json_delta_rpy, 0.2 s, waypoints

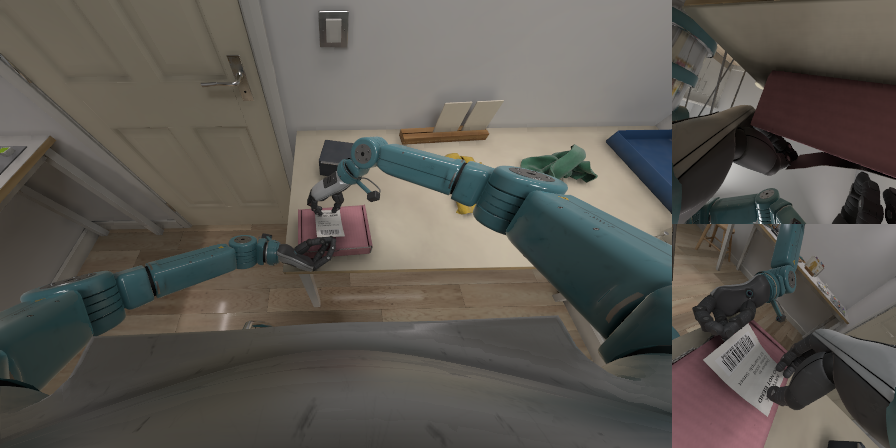R 475 9 81, 0 0 -100, -4 100 0, 25, tips 15 27 124, 21 67 125, 4 67 125. L 374 2 79, 49 -85 21, 69 52 50, 0, tips 11 -43 123, 21 -42 123, 4 -50 126. Base. Camera 110 -3 627, 50 -2 -86, -4 -100 0

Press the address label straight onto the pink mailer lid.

{"right": {"position": {"x": 0.2, "y": -0.4, "z": 0.1}, "grip": 0.27, "thumb": {"thumb_x": -0.2, "thumb_y": -0.2, "thumb_z": 0.0}, "index": {"index_x": -0.2, "index_y": -0.1, "index_z": 0.5}, "middle": {"middle_x": 0.0, "middle_y": 0.2, "middle_z": 0.1}}, "left": {"position": {"x": 0.1, "y": -0.2, "z": 0.1}, "thumb": {"thumb_x": 4.2, "thumb_y": -3.8, "thumb_z": -0.3}, "index": {"index_x": -0.3, "index_y": 1.2, "index_z": -0.6}, "middle": {"middle_x": 1.1, "middle_y": 5.1, "middle_z": -2.8}}, "base": {"forward": 0.1, "left": -0.2, "turn_left": 0.0}}
